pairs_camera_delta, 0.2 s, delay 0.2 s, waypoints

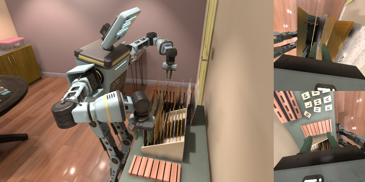R 28 223 843, 6 86 50, -96 -9 26, 50. L 264 -116 1475, -1 86 51, 96 14 -22, 17. Base. Camera 1686, -5 -87 -49

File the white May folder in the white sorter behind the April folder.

R: position x=+0 y=-1 z=+0 rotation rx=-0.1 ry=-0.3 rz=+0.5 | L: position x=+10 y=+5 z=+38 rotation rx=+0.3 ry=-0.1 rz=-0.1 | base forward=+1 left=+0 turn_left=+0.0
